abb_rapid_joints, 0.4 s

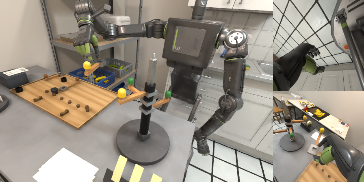R joints 79 47 -54 80 92 -76 10, 576 -212 1131, -13 31 -94, 90 44 2, 20, tips 15 23 124, 14 71 125, 7 45 63, -10 43 56, -22 42 51. L joints 21 20 -118 41 69 -42 67, 43 283 462, -87 5 -49, -47 -40 79, 50, tips 15 -14 125, 21 -79 126, 4 -80 125, -12 -80 122, -28 -82 109. Torso joints 460. Base. Camera 936 236 1327, -72 -47 -51, -58 81 7
T_ROB_R: MoveAbsJ [79.0,46.6,-54.2,80.1,91.6,-75.7,9.6], vmax, fine, tool0;
T_ROB_R: g_MoveTo 20.5;
T_ROB_R: Set_thumb [15.0,22.5,124.0];
T_ROB_R: Set_index [14.2,71.0,125.2];
T_ROB_R: Set_middle [6.7,45.0,62.8];
T_ROB_R: Set_ring [-10.4,43.2,55.6];
T_ROB_R: Set_little [-22.0,42.0,50.8];
T_ROB_L: MoveAbsJ [21.1,20.4,-118.4,41.4,68.5,-42.0,66.7], vmax, fine, tool0;
T_ROB_L: g_MoveTo 49.9;
T_ROB_L: Set_thumb [15.0,-14.5,124.6];
T_ROB_L: Set_index [21.0,-79.2,125.6];
T_ROB_L: Set_middle [4.0,-79.6,125.3];
T_ROB_L: Set_ring [-12.4,-79.6,121.7];
T_ROB_L: Set_little [-27.6,-82.1,109.5];
Set_torso [460.2];
Set_base [0.0,0.0,0.0];

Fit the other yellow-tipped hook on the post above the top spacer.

T_ROB_R: MoveAbsJ [87.9,34.2,-54.4,73.0,91.4,-81.6,11.4], vmax, fine, tool0;
T_ROB_R: g_MoveTo 5.1;
T_ROB_R: Set_thumb [17.4,49.9,115.1];
T_ROB_R: Set_index [18.9,43.0,116.1];
T_ROB_R: Set_middle [6.7,45.1,62.8];
T_ROB_R: Set_ring [-10.6,43.6,55.4];
T_ROB_R: Set_little [-21.6,41.9,50.7];
T_ROB_L: MoveAbsJ [21.1,20.4,-118.4,41.4,68.5,-42.0,66.8], vmax, fine, tool0;
T_ROB_L: g_MoveTo 49.7;
T_ROB_L: Set_thumb [15.5,-13.9,124.2];
T_ROB_L: Set_index [21.0,-79.3,125.6];
T_ROB_L: Set_middle [4.1,-78.9,125.4];
T_ROB_L: Set_ring [-12.4,-79.5,121.7];
T_ROB_L: Set_little [-27.5,-82.0,109.5];
Set_base [-0.1,0.0,0.0];
